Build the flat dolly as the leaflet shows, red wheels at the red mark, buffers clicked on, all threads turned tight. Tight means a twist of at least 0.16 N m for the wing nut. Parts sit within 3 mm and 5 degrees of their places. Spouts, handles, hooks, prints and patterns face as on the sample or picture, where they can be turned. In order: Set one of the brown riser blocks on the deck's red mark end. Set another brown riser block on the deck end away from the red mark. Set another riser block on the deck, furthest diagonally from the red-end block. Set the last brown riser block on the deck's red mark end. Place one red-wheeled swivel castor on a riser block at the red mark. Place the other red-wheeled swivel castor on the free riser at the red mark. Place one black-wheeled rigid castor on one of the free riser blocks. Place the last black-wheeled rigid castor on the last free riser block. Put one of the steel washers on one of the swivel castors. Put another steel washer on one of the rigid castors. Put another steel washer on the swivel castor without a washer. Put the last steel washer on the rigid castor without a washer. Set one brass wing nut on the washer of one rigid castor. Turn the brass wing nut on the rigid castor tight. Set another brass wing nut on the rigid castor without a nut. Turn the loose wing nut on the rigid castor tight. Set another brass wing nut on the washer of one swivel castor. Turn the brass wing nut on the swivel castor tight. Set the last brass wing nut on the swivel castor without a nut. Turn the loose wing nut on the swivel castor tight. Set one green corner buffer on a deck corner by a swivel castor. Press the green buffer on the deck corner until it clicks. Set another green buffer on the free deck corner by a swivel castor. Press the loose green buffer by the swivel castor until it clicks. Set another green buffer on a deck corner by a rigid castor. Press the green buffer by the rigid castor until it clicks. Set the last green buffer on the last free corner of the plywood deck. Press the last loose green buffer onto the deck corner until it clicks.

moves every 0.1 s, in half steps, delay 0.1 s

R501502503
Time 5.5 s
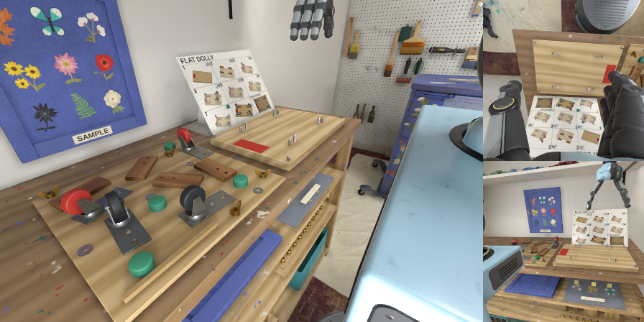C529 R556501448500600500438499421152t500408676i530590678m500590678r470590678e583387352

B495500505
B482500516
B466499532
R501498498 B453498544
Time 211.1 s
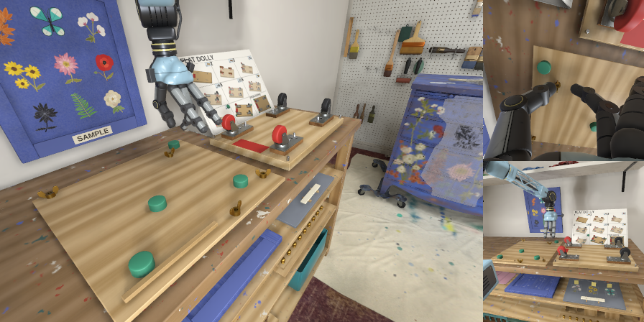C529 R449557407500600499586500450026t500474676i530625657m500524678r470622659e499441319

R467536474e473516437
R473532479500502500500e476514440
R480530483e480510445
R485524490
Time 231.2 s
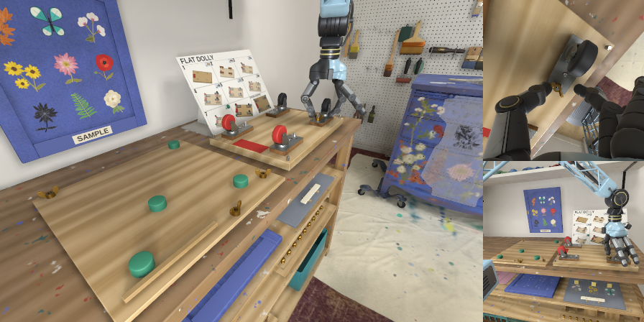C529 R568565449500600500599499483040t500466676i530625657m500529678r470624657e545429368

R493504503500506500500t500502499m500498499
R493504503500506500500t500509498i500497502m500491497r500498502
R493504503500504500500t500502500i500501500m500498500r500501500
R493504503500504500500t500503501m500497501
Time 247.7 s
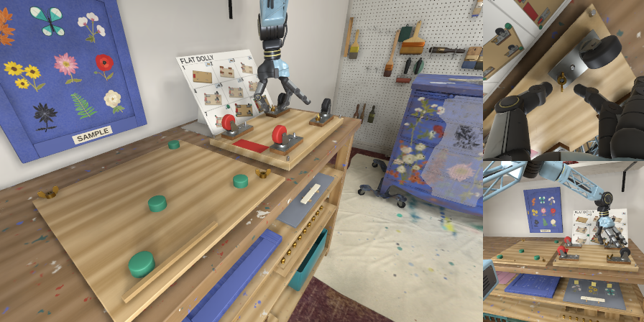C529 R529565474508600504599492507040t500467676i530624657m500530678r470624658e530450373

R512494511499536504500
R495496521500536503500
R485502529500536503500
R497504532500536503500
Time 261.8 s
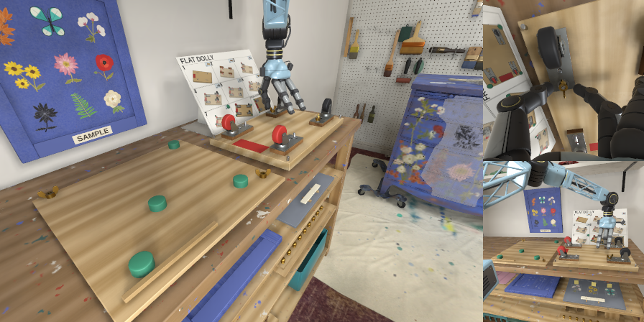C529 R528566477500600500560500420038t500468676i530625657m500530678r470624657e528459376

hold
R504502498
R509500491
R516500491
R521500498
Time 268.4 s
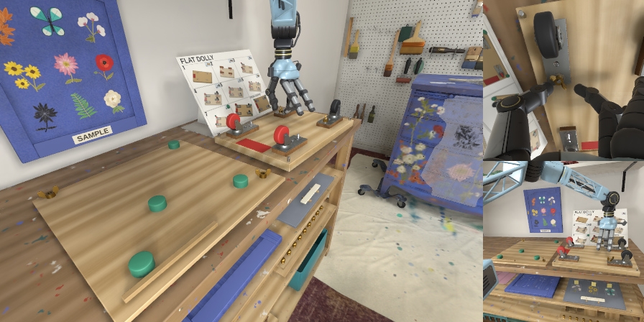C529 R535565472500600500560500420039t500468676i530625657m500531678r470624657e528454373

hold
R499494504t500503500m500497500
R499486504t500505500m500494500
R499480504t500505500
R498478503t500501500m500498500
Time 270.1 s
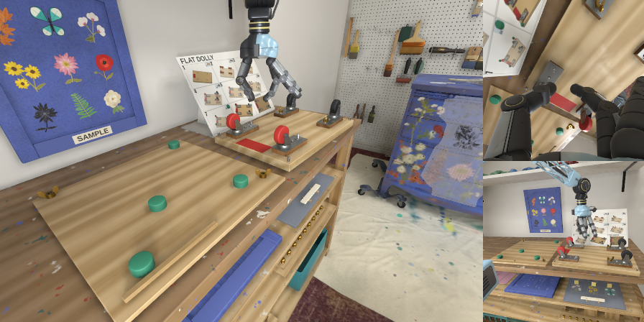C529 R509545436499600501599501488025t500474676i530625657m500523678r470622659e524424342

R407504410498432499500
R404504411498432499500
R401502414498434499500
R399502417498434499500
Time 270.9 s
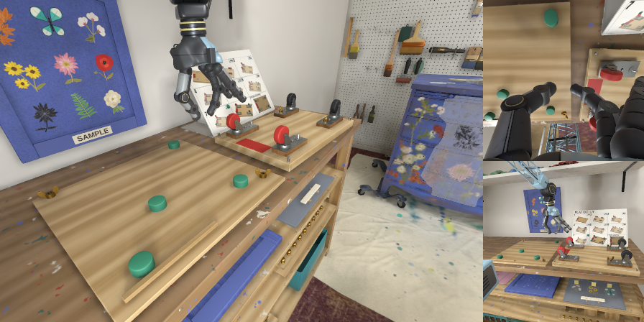C529 R469545399500600501565499576025t500474676i530625657m500523678r470622659e521415322

R384504429497432500500
R382504432499432502500
R381504434499434502500
R376508433500434500500
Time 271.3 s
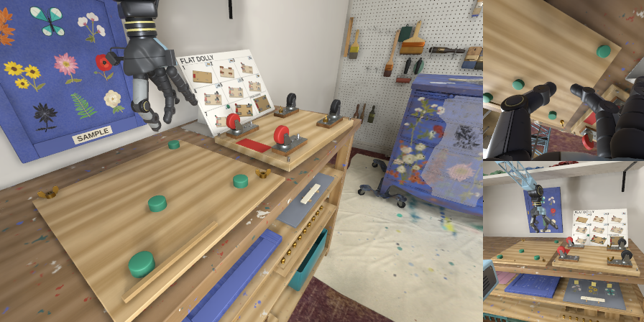C529 R445545384501600500521500598025t500474676i530625657m500523678r470622659e517418318

R373516438500432500500e440550456
R370530441500432500500
R369546443499434502500
R370560445499436502500
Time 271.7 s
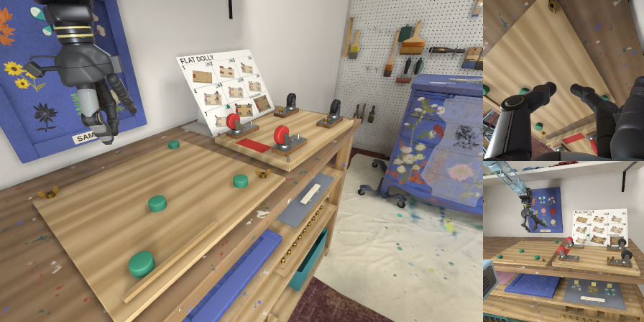C529 R419548370501600501472500596025t500474676i530625657m500523678r470622659e507428316

R381570454499442502500
R399572463499452502500
R430562475500466503500
R458548487500480503500
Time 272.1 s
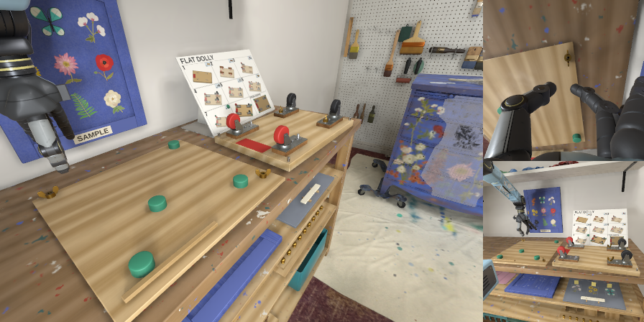C529 R394560359501600500435501576025t500474676i530625657m500523678r470622659e494449319

R481530496500490503500
R493518503
hold
hold
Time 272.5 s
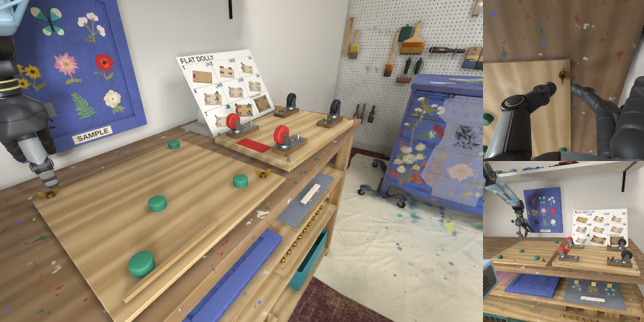C529 R388567357500600501428500569025t500474676i530625657m500523678r470622659e491457319

hold
hold
R503502502
R504502501
R504502501
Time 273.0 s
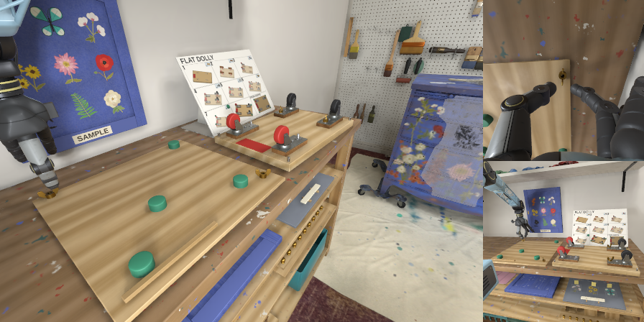C529 R388567357500600501428499570025t500474676i530625657m500523678r470622659e491457319

hold
hold
R503512502t500502500m500499500r500502498
R503522502498502499500t500506500m500495500
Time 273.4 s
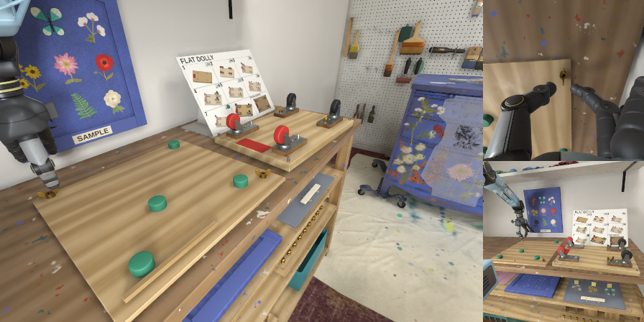C529 R389567357500600501428499570025t500474676i530625657m500523678r470622659e491456319

R503530502
R502530501t500506500m500495500
R502524501t500506500m500495500
R502518501t500505500m500495500
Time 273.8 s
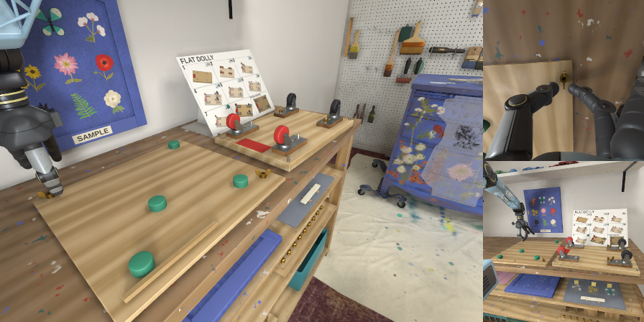C529 R389573357501600500429500570015t500480676i530625657m500518678r470621660e490459319

Rt500505500m500495500
R502506501t500505500m500495500
Rt500505500m500495500
Rt500505500m500495500
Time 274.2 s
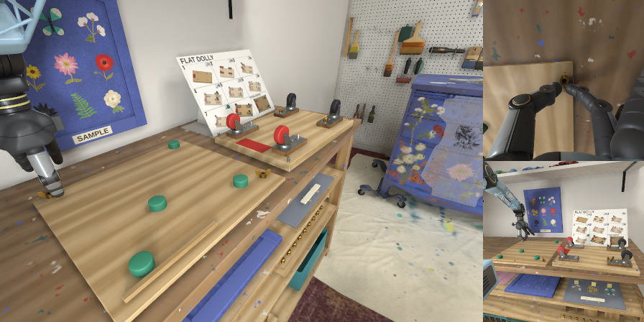C529 R389574357500600500429500570003t500486676i530625657m500513678r470621660e490460320

Rt500502500m500498500
Rt500504498i500499501m500494497r500502498
Rt500508496i500495504m500487494r500499501
Rt500511494i500491507m500482491r500495504
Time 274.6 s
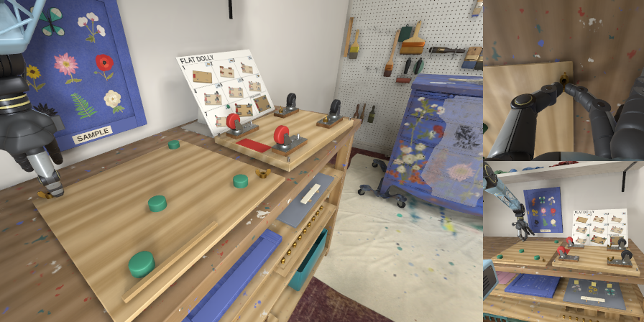C529 R389574357500600500429500570000t500488676i530624657m500511678r470621661e490460320

Ri500492507m500483492r500492506
Rt500511495i500492506m500483492r500491506
Rt500507497i500492506m500488495r500492506
Rt500504499i500492506m500492497r500492505
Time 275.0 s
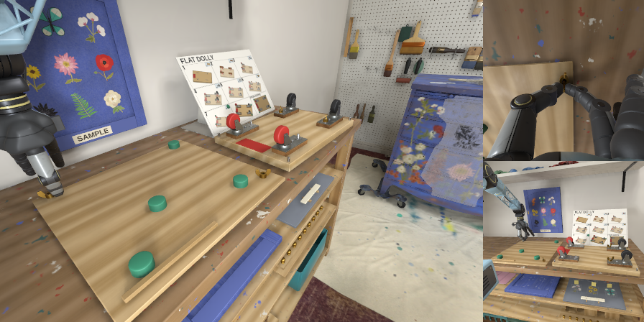C529 R389574357500600500429500570000t500489675i530614665m500510678r470612667e490460320

Ri500492505r500492505
R500496503r500497502
R502490501t500505498i500499501r500497502
R507488505i500497501r500497501
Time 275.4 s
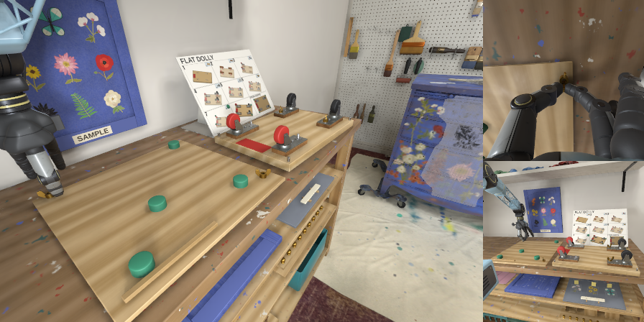C529 R389574357500600500429500570000t500488676i530605672m500510678r470606671e490460320

R515488506r500499500
R536476515i500502499r500499500
R558460521r500497501e518436464
R583440531499502502500t500506498r500495502e531410459
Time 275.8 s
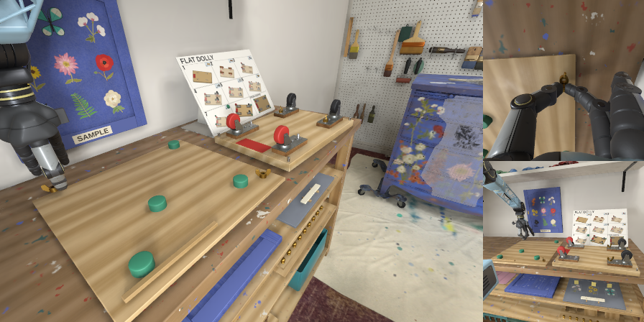C529 R394569359500600500429500570000t500488676i530602674m500510678r470603672e492455320

R600430538500502503500i500505497r500495502
R614426543t500507497m500489496r500496502
R620426545500502500500t500508497i500501499m500487495r500497502
R623436547t500509496m500486494
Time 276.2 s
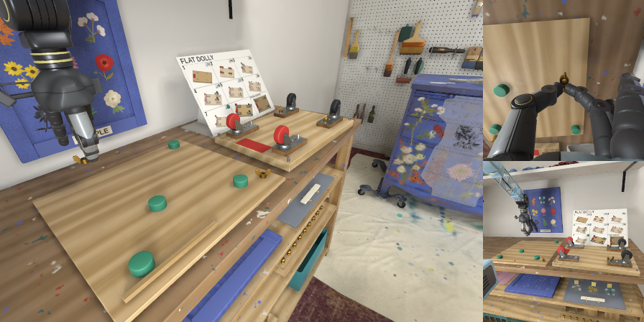C529 R414555366498600501429498571000t500489676i530608670m500510678r470597675e504433318

R627448549501504498500t500510496m500484493r500498501
R631466550t500511495i500497502m500483492
R634484550i500496503
R633496551498502499500
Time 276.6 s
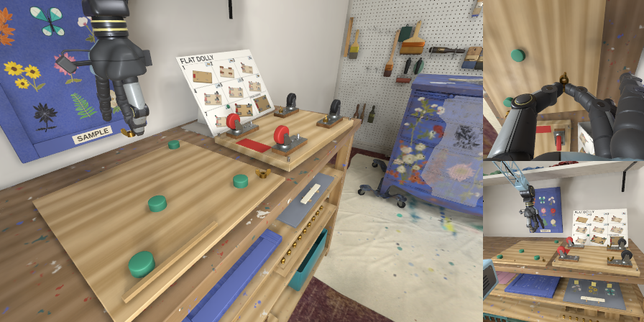C529 R440544375497600502431497572000t500489676i530607671m500510678r470595676e520414320

R633502551500504500500i500499500
R631502550t500509496i500503498m500485493
R631504550500502500500t500508497i500503498m500487494r500499500
R631504550500502500500t500509496m500485493
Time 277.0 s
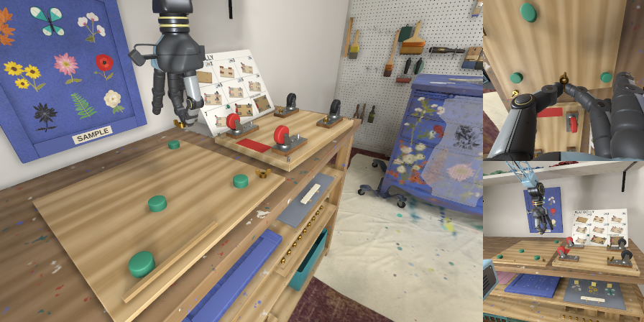C529 R468544385496600503432496573000t500489676i530603673m500510678r470595676e534405324

R631504550501504498500t500510495m500483492
R630502547t500509496m500485493
R629504549500502500500t500508497m500487494
R631506550500502500500t500507497m500489495
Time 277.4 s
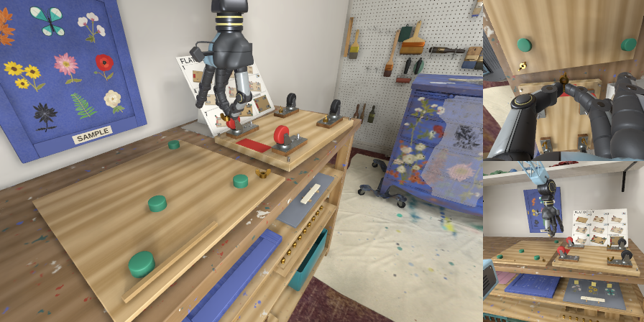C529 R495544395496600503434495575000t500489676i530605672m500510678r470594676e547399328

R631506550500504500500t500508497m500487494
R629516549t500505498m500492497
R629528549501502498500i500504498r500502499
R622542546503502500500i500504497r500503499
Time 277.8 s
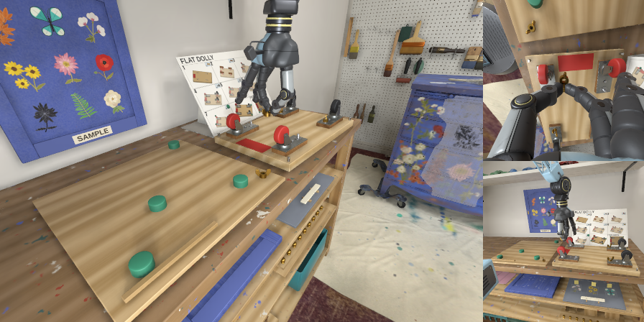C529 R522546405495600504435494576000t500489676i530605672m500510678r470594676e559396334

R606552540
R583552531500502500500i500500499e508498499
R557550523i500496502m500490495
R530536513i500494503m500491496r500499500
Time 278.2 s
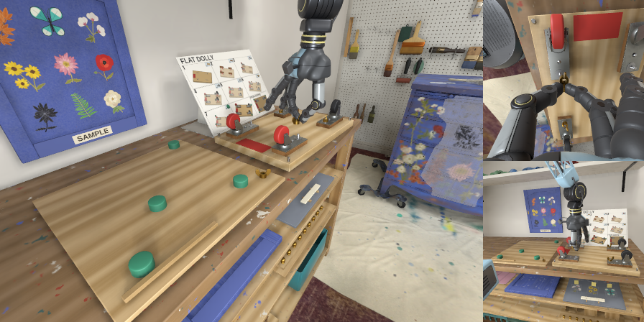C529 R542555413494600504436493577000t500489676i530607670m500511678r470597675e566398344

R514522508i500493504
R502510504i500494503
Ri500495502r500501500
hold
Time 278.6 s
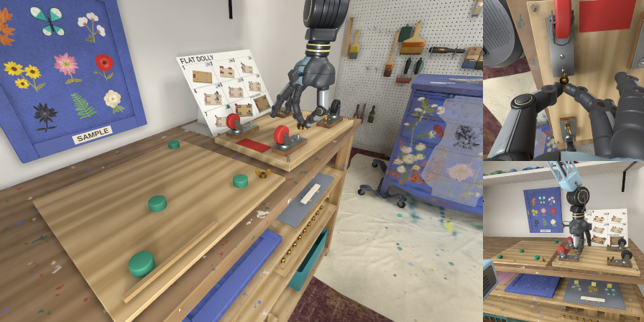C529 R545559414494600505436493577000t500489676i530600674m500510678r470596675e566401348

hold
hold
R497506500
R496510499
R494512498
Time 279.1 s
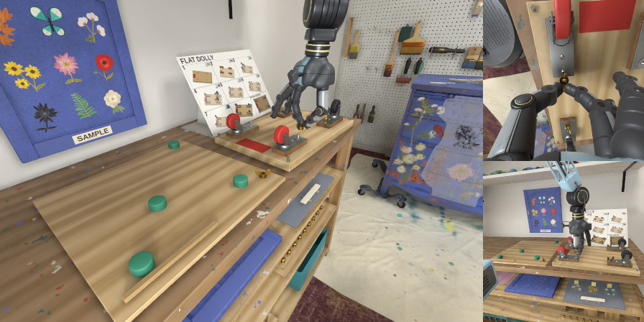C529 R544559413494600505436493577000t500489676i530597675m500510678r470597675e566401348

R496512499
R497512498500500503500
R497512498
R498510499
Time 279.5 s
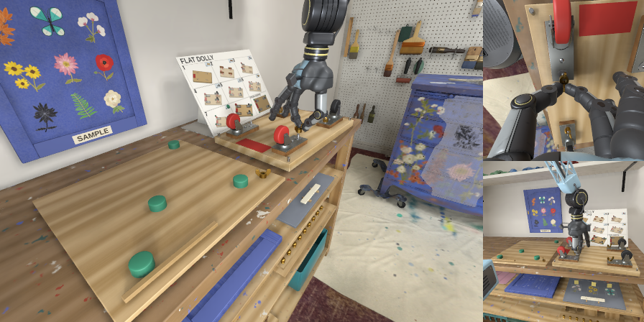C529 R543561412493600505436492577000t500489676i530598675m500510678r470597675e566401349

R499510502
R501510506
R501510506
R500512503
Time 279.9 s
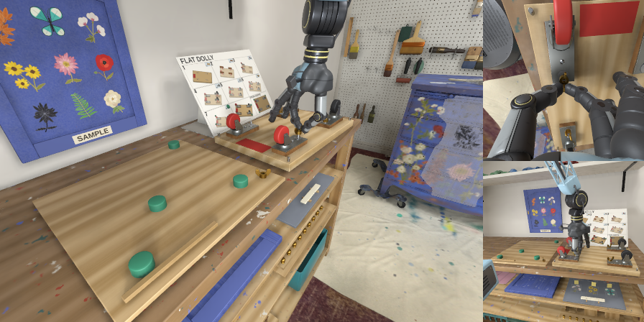C529 R543563413493600505436492577000t500489676i530598675m500510678r470597675e566402350

R499514502
R500512503
R500508503
hold
